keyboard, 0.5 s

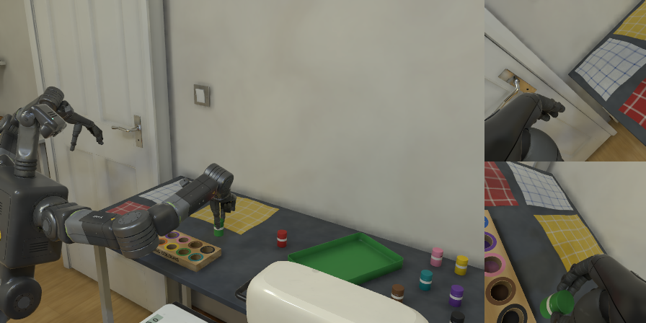R -76 718 1375, 1 100 0, 8 0 100, 25, tips 15 26 124, 23 66 125, 5 66 125, -10 43 56, -22 42 51. L -607 587 1769, 0 100 0, -74 0 -67, 96, tips 15 12 123, 21 -106 124, 4 -106 125, -13 -107 122, -28 -104 102. Base. Camera 831, 0 35 94, 100 0 0

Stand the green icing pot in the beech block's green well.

R> a81 f3 s26 q11 x15
